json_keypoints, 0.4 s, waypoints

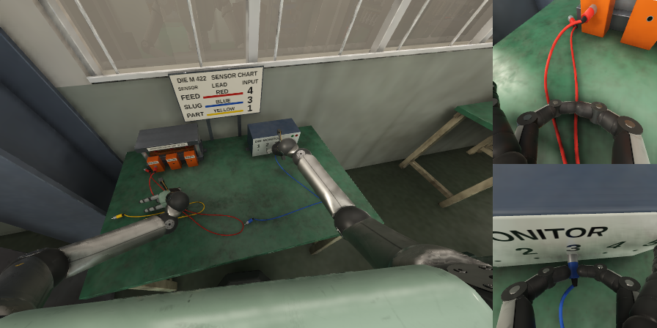R 763 -239 50, 66 -4 -75, 8 -99 13, 7, tips 0 -15 130, 23 103 128, 0 10 131, -23 104 128. L 555 340 10, 54 53 -65, 58 -80 -17, 0, tips 0 9 129, 23 -103 128, 0 -3 131, -23 -104 128. Base. Camera 132 -7 719, 63 -6 -78, -9 -100 0
{"right": {"points": [683.4, -233.6, 140.3, 761.7, -225.5, 48.6, 763.9, -252.4, 52.2], "thumb": [0.0, -14.6, 129.5], "index": [23.0, 103.2, 128.0], "middle": [0.0, 10.2, 131.0], "ring": [-23.0, 103.7, 127.8]}, "left": {"points": [489.6, 276.3, 88.0, 560.5, 332.0, 8.3, 549.0, 347.9, 11.6], "thumb": [0.0, 8.8, 128.9], "index": [23.0, -103.2, 128.4], "middle": [0.0, -3.0, 130.8], "ring": [-23.0, -103.6, 128.1]}, "base": [0.0, 0.0, 0.000]}

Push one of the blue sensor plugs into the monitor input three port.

{"right": {"points": [681.9, -233.8, 140.6, 760.4, -229.3, 49.4, 762.1, -249.1, 52.0], "thumb": [0.0, 4.7, 115.2], "middle": [0.0, -17.9, 107.5], "ring": [-23.0, 103.8, 127.7]}, "left": {"points": [427.0, 225.0, 97.1, 513.9, 244.2, 16.0, 511.1, 263.6, 20.1], "thumb": [0.0, -9.9, 114.5], "index": [23.0, -103.5, 128.1], "middle": [0.0, 25.9, 103.7], "ring": [-23.0, -104.2, 127.4]}, "base": [0.1, 0.0, 0.000]}
